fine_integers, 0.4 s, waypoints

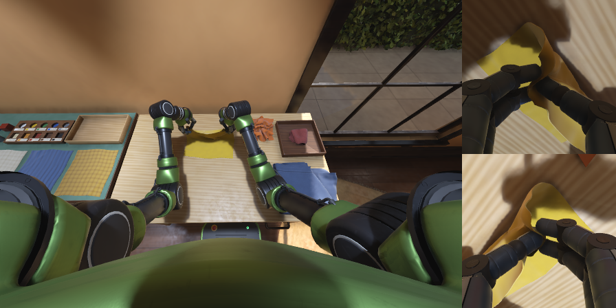R 618 18 935, 9 0 -100, -68 -73 -6, 0, tips 0 -5 141, 12 6 144, -12 6 144. L 617 229 933, 9 0 -100, 69 -72 7, 0, tips 0 5 141, 12 -6 144, -12 -6 144. Base. Head 0 62. Camera 99 1 1625, 47 0 -88, 0 -100 0
61772,1820,93485,-28881,11387,-1375,0,0,-507,14106,1152,573,14366,-1152,568,14357,61721,22933,93273,28776,11572,1262,0,0,516,14136,1152,-649,14406,-1151,-590,14413,0,0,0,-17,10822

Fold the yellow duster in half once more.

62407,1784,92753,-28845,11376,-1343,0,0,1571,12732,1152,-1198,13417,-1152,-1146,13409,62330,22984,92592,28781,11566,1311,0,0,-1669,12731,1151,1213,13435,-1151,1253,13430,1,-4,-1,-15,10821
